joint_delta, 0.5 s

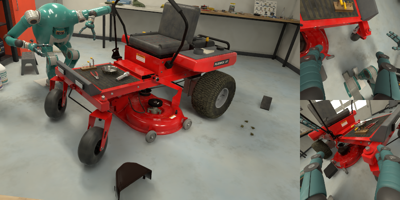R joints 3 34 27 133 110 -48 42, 412 -239 571, 62 77 -17, 69 -64 -35, 126, tips 0 -75 146, 12 74 147, -12 74 147. L joints -10 113 64 143 -88 48 -30, 440 150 682, 36 -47 -81, -36 -87 35, 126, tips 0 75 145, 12 -74 147, -12 -74 147. Torso joints 126. Base. Camera 2518 -900 1189, -64 62 -45, 65 75 10

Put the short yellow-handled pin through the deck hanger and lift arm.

R499500500502499501500500 L500498500501501500498500 B540461560
